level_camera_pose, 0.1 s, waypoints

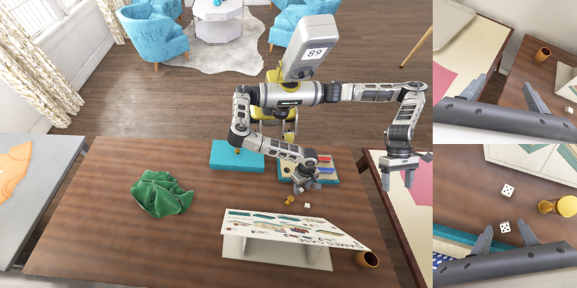R 346 870 338, 10 97 -24, -92 -1 -40, 53. L 652 736 288, 8 71 -70, -99 -1 -12, 78. Base. Camera 1674, -5 82 57, 100 6 0
R587718335510597476408499460053 L663684322508571430401499488078 B500500500

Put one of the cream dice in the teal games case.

R587717335510597476408499460015
